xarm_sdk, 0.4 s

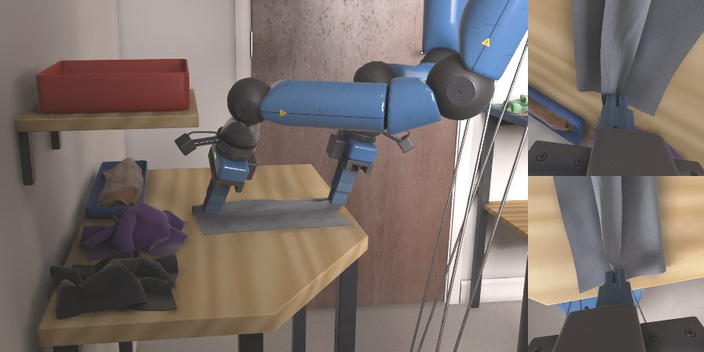R 326 -42 39, 24 -16 -96, 5 -98 18, 2. L 559 -27 38, 27 -37 -89, -5 92 -40, 2. Base. Camera 614 1100 402, -13 -96 -27, -99 13 0
right.set_servo_cartesian([326.5, -42.2, 39.5, 169.6, -13.1, 5.4])
right.set_gripper_position(20)
left.set_servo_cartesian([558.9, -27.4, 38.4, -156.0, 13.5, -171.0])
left.set_gripper_position(16)
base.move(0.0, 0.0, 0.0)

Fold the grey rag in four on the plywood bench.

right.set_servo_cartesian([325.9, -34.4, 33.5, 169.7, -12.9, 5.3])
right.set_gripper_position(0)
left.set_servo_cartesian([558.5, -19.1, 32.8, -155.3, 13.8, -170.9])
left.set_gripper_position(0)
base.move(0.0, 0.2, 0.0)
